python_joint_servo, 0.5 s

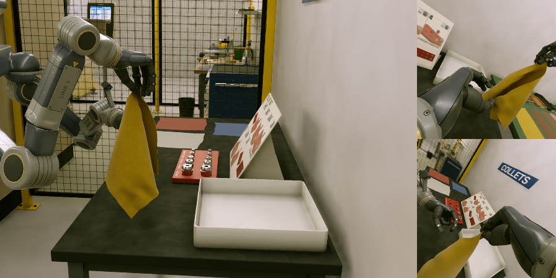R joints 25 80 -15 80 77 -100 -19, 542 -135 372, 22 36 -91, 47 77 42, 0, tips 14 44 123, 22 51 126, 5 47 126, -12 47 122, -28 49 110. L joints 44 49 -74 115 34 -40 97, 507 -27 226, 17 -95 -26, -98 -16 -7, 26, tips 15 -26 124, 23 -67 125, 6 -68 125, -10 -40 66, -21 -39 60. Torso joints 537. Base. Camera 771 -1197 554, -5 96 -27, 100 6 2
right.servo_j([0.437, 1.392, -0.257, 1.390, 1.351, -1.740, -0.327])
right.gripper.move(0.000)
right.move_thumb(0.014, 0.044, 0.123)
right.move_index(0.022, 0.051, 0.126)
right.move_middle(0.005, 0.047, 0.126)
right.move_ring(-0.012, 0.047, 0.122)
right.move_little(-0.028, 0.049, 0.110)
left.servo_j([0.776, 0.854, -1.290, 2.014, 0.588, -0.692, 1.689])
left.gripper.move(0.026)
left.move_thumb(0.015, -0.026, 0.124)
left.move_index(0.023, -0.067, 0.125)
left.move_middle(0.006, -0.068, 0.125)
left.move_ring(-0.010, -0.040, 0.066)
left.move_little(-0.021, -0.039, 0.060)
torso.move(0.537)
base.move(0.000, 0.000, 0.000)

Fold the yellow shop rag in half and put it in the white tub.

right.servo_j([0.424, 1.400, -0.242, 1.298, 1.423, -1.778, -0.447])
right.move_thumb(0.021, 0.079, 0.103)
right.move_index(0.018, 0.027, 0.114)
right.move_middle(0.005, 0.036, 0.119)
left.servo_j([0.787, 1.168, -1.329, 1.868, 1.151, -0.540, 1.432])
left.move_thumb(0.015, -0.026, 0.125)
left.move_index(0.023, -0.068, 0.125)
left.move_little(-0.021, -0.039, 0.059)
torso.move(0.536)
